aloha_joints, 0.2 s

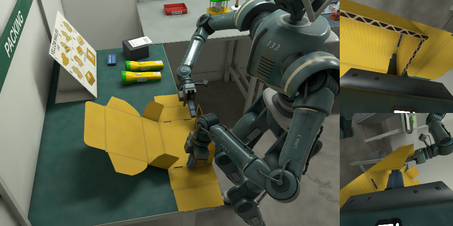R joints 41 57 -81 110 138 -30 -6, 339 -56 858, 1 94 -33, 0 33 94, 0. L joints 42 44 -66 118 43 -88 66, 402 166 818, 25 0 -97, -2 100 0, 2. Torso joints 403. Base. Camera 603 864 1737, -13 -73 -67, -98 18 -1
[0.736, 0.776, -1.160, 2.066, 0.746, -1.537, 1.157, 0.02, 0.724, 0.992, -1.408, 1.922, 2.417, -0.520, -0.104, 0.00, 0.403, 0.000, 0.000, 0.000]

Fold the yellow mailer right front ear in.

[0.714, 0.777, -1.179, 2.060, 0.690, -1.509, 1.175, 0.00, 0.724, 0.990, -1.406, 1.918, 2.421, -0.526, -0.102, 0.00, 0.402, 0.000, 0.000, 0.000]
